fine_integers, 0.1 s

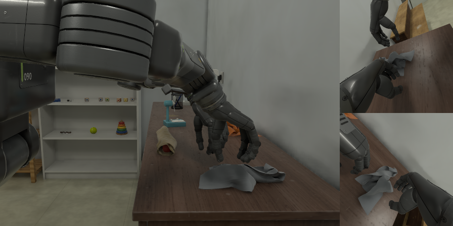R 548 -59 892, 0 0 -100, 98 21 0, 38, tips 15 20 124, 21 74 125, 4 74 125, -12 74 121, -28 76 109. L 516 102 859, 0 0 -100, -50 86 0, 26, tips 15 -26 125, 21 -67 126, 4 -67 125, -12 -68 122, -28 -70 109. Base. Camera 377 -670 1108, 4 98 -18, 100 -4 1
54769,-5911,89191,19708,24436,-14,3841,1494,2020,12416,2101,7350,12497,379,7371,12489,-1222,7362,12136,-2803,7568,10928,51629,10226,85914,8183,-30305,-7,2569,1463,-2636,12457,2092,-6723,12554,420,-6688,12541,-1240,-6786,12150,-2799,-7028,10910,0,0,0

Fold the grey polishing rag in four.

52672,-5733,88259,17719,25911,-15,3866,1507,1996,12417,2098,7356,12495,382,7377,12485,-1220,7368,12133,-2798,7587,10928,52038,9917,85697,7258,-30564,33,2609,1486,-2609,12471,2085,-6747,12578,422,-6698,12546,-1243,-6801,12154,-2783,-7083,10907,-1,10,-1
